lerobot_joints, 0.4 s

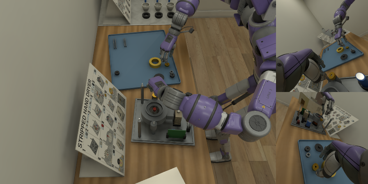R joints 116 60 -104 122 68 -40 18, 457 -123 68, 0 0 -100, 63 77 0, 39, tips 15 20 124, 23 74 126, 6 74 126, -10 41 66. L joints 87 63 -56 95 118 -53 -53, 547 195 161, 18 -31 -93, -35 86 -36, 17, tips 15 -33 124, 23 -64 125, 6 -66 125, -10 -40 65. Torso joints 393. Base. Camera 611 904 1027, 1 -63 -78, -100 0 -1
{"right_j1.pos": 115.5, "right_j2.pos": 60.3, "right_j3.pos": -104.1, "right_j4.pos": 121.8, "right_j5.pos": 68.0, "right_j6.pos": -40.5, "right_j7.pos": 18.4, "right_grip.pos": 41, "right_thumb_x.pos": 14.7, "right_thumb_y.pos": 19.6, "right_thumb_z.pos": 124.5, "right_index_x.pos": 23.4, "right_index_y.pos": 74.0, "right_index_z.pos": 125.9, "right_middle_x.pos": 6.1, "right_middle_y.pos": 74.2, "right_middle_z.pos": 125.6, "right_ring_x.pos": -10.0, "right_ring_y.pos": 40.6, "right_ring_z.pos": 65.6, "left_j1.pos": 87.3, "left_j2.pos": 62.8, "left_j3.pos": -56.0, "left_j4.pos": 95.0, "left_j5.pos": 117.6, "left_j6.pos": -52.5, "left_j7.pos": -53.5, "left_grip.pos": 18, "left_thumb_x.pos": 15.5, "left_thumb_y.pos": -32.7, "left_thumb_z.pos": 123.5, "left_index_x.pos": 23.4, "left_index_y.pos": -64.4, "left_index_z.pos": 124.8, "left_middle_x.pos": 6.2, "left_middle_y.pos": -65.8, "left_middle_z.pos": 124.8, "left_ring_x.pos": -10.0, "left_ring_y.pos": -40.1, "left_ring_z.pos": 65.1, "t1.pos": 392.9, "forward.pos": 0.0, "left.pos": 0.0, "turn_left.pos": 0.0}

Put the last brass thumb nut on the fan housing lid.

{"right_j1.pos": 115.1, "right_j2.pos": 60.2, "right_j3.pos": -104.2, "right_j4.pos": 121.7, "right_j5.pos": 67.3, "right_j6.pos": -40.3, "right_j7.pos": 18.8, "right_grip.pos": 42, "right_thumb_x.pos": 14.9, "right_thumb_y.pos": 18.8, "right_thumb_z.pos": 124.5, "right_index_x.pos": 23.4, "right_index_y.pos": 74.1, "right_index_z.pos": 125.8, "right_middle_x.pos": 6.1, "right_middle_y.pos": 74.3, "right_middle_z.pos": 125.6, "right_ring_x.pos": -10.0, "right_ring_y.pos": 40.6, "right_ring_z.pos": 65.7, "left_j1.pos": 83.5, "left_j2.pos": 73.8, "left_j3.pos": -61.3, "left_j4.pos": 113.7, "left_j5.pos": 86.9, "left_j6.pos": -23.2, "left_j7.pos": -11.1, "left_grip.pos": 18, "left_thumb_x.pos": 15.5, "left_thumb_y.pos": -31.9, "left_thumb_z.pos": 123.2, "left_index_x.pos": 24.1, "left_index_y.pos": -64.3, "left_index_z.pos": 125.5, "left_middle_x.pos": 6.2, "left_middle_y.pos": -64.5, "left_middle_z.pos": 125.3, "left_ring_x.pos": -9.9, "left_ring_y.pos": -41.0, "left_ring_z.pos": 65.9, "t1.pos": 392.9, "forward.pos": 0.1, "left.pos": -0.1, "turn_left.pos": 0.0}
